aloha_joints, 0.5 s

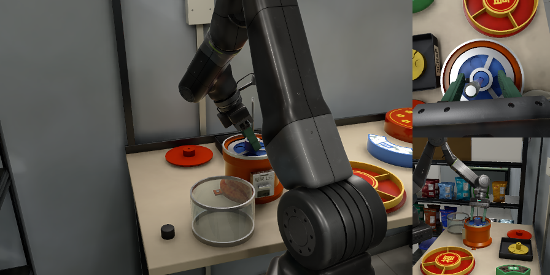R joints 42 38 93 -31 61 -58, 297 -425 942, -39 -26 -88, -56 83 0, 60. Torso joints 437. Camera 35 536 1364, 35 -86 -38, -93 -37 -3
[0.732, 0.658, 1.625, -0.549, 1.060, -1.005, 0.55, 0.437]

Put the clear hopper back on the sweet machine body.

[0.728, 0.529, 1.519, -0.497, 1.265, -1.129, 0.55, 0.437]
